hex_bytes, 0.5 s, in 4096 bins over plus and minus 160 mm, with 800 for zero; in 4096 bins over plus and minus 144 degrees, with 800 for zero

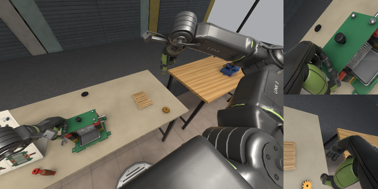R 111 267 424, -1 100 1, 12 -1 99, 38, tips 15 21 124, 23 74 125, 6 73 125, -10 40 66, -21 39 59. L -379 468 183, 0 100 0, 14 0 -99, 2, tips 24 -35 106, 18 -58 108, 6 -45 63, -10 -43 56, -22 -42 50. Base. Head -28 47. Camera 1423, 0 73 68, 100 0 0

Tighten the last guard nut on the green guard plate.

8008018008008008009B18008008008008008008008008008008008008008008008098058017FE800804DCE8019A38DE7A36708E67FF80381E80381F8207FB80D81A8007FC800800800
